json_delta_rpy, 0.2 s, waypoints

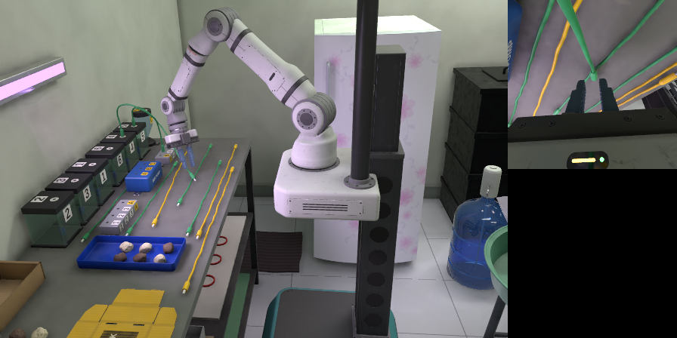R 521 -117 856, -24 27 -93, -74 -67 -1, 21. Base. Camera 7 1367 1518, 17 -90 -41, -99 -16 -5

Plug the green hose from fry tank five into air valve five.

{"arm": {"position": {"x": -3.6, "y": 2.0, "z": -10.7}, "rotation": {"roll": 0.0, "pitch": 0.0, "yaw": 0.5}}, "base": {"forward": 0.1, "left": 0.0, "turn_left": 0.0}}
